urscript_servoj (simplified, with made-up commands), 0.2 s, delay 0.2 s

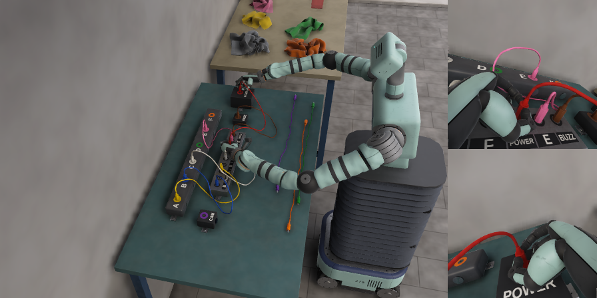R joints 65 57 -61 61 120 -12 38, 734 -289 951, 43 78 -45, 88 -47 3, 3, tips 16 28 90, 17 49 91, 6 38 53. L joints 61 32 -44 55 119 -26 23, 701 68 916, 9 -92 -39, -100 -9 -2, 2, tips 15 -28 89, 15 -48 91, 6 -38 52. Torso joints 230. Base. Camera 310 1481 2275, 21 -69 -69, -97 -24 -5
right: servoj([1.1264, 1.0008, -1.0704, 1.0582, 2.0971, -0.2011, 0.6564])
right: rq_move(246)
right: set_thumb([0.016, 0.028, 0.090])
right: set_index([0.017, 0.049, 0.091])
right: set_middle([0.006, 0.038, 0.053])
left: servoj([1.0635, 0.5621, -0.7763, 0.9661, 2.0763, -0.4559, 0.4036])
left: rq_move(247)
left: set_thumb([0.015, -0.028, 0.089])
left: set_index([0.015, -0.048, 0.091])
left: set_middle([0.006, -0.038, 0.052])
set_torso([0.230])
set_base([0.000, 0.000, 0.0000])

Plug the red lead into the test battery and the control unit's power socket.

right: servoj([1.0928, 0.9548, -1.0091, 1.0106, 2.1086, -0.2292, 0.5983])
right: rq_move(255)
right: set_thumb([0.017, 0.043, 0.081])
right: set_index([0.018, 0.033, 0.081])
right: set_middle([0.006, 0.038, 0.052])
left: servoj([1.0536, 0.5216, -0.7380, 0.9085, 2.0975, -0.4838, 0.3415])
left: rq_move(255)
left: set_thumb([0.016, -0.043, 0.082])
left: set_index([0.019, -0.032, 0.079])
